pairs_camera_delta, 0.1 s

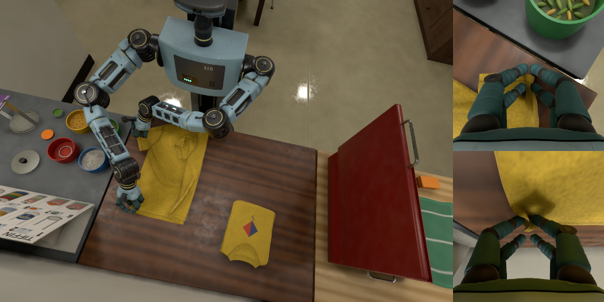R -406 239 919, -18 80 58, 98 21 2, 8, tips 18 -12 131, 19 12 131, -19 10 131, -19 -12 131. L -433 -88 1050, -53 46 71, -32 -89 33, 1, tips 19 9 131, 19 -8 132, -19 -11 131, -19 11 131. Base. Camera 1783, 10 -38 -92

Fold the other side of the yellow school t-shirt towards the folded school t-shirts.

R: position x=+3 y=+1 z=+1 grip=-8 thumb thumb_x=+0 thumb_y=+4 thumb_z=+0 index index_x=+0 index_y=-5 index_z=+0 middle middle_x=+0 middle_y=-5 middle_z=+0 ring ring_x=+0 ring_y=+4 ring_z=+0 | L: position x=+0 y=+3 z=-1 grip=-1 thumb thumb_x=+0 thumb_y=-5 thumb_z=+0 index index_x=+0 index_y=+6 index_z=-1 middle middle_x=+0 middle_y=+5 middle_z=+0 ring ring_x=+0 ring_y=-5 ring_z=+0
